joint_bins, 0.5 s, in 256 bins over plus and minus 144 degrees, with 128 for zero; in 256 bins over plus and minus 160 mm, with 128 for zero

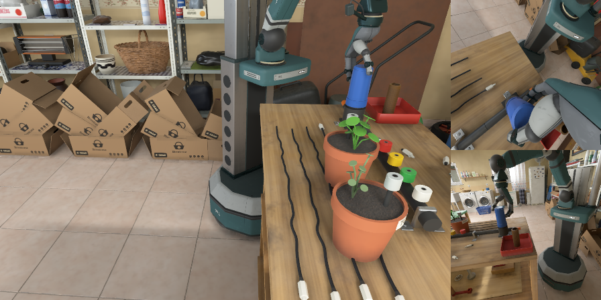R joints 14 27 81 73 -168, 603 -153 991, 54 -26 -80, -72 35 -60, 65, tips 15 5 124, 21 85 125, 4 85 125. Torso joints 526. Base. Camera 1096 -966 1249, -72 49 -50, 57 82 -1

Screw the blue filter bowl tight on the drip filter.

127 133 120 131 174 133 128 128 128 128 127 128 128 128 128 128 128 128 128
